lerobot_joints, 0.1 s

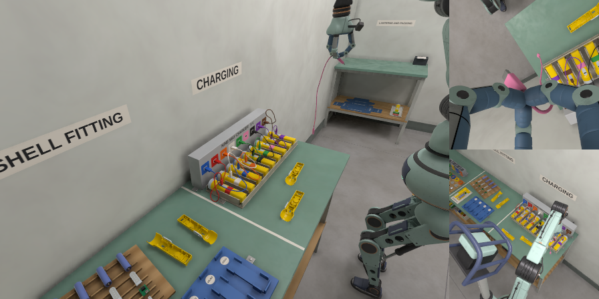R joints -14 9 69 -4 101 -14, 424 87 469, -11 -6 -99, 88 45 -13, 0, tips 0 -6 131, 8 4 133, -8 4 133. Torso joints 268. Base. Camera 192 1162 679, 52 -67 -53, -81 -59 -4
{"j1.pos": -13.9, "j2.pos": 9.3, "j3.pos": 69.1, "j4.pos": -4.0, "j5.pos": 100.7, "j6.pos": -13.8, "grip.pos": 0, "thumb_x.pos": 0.0, "thumb_y.pos": -6.0, "thumb_z.pos": 131.3, "index_x.pos": 8.0, "index_y.pos": 3.6, "index_z.pos": 133.1, "middle_x.pos": -8.1, "middle_y.pos": 3.7, "middle_z.pos": 133.0, "t1.pos": 268.0, "forward.pos": 0.0, "left.pos": 0.0, "turn_left.pos": 0.0}

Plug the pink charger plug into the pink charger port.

{"j1.pos": -14.9, "j2.pos": 8.3, "j3.pos": 70.9, "j4.pos": -6.0, "j5.pos": 99.1, "j6.pos": -29.5, "grip.pos": 0, "thumb_x.pos": 0.0, "thumb_y.pos": 1.9, "thumb_z.pos": 125.1, "index_x.pos": -6.9, "index_y.pos": -4.3, "index_z.pos": 121.1, "middle_x.pos": 5.8, "middle_y.pos": -3.1, "middle_z.pos": 121.7, "t1.pos": 268.1, "forward.pos": 0.0, "left.pos": 0.1, "turn_left.pos": 0.0}
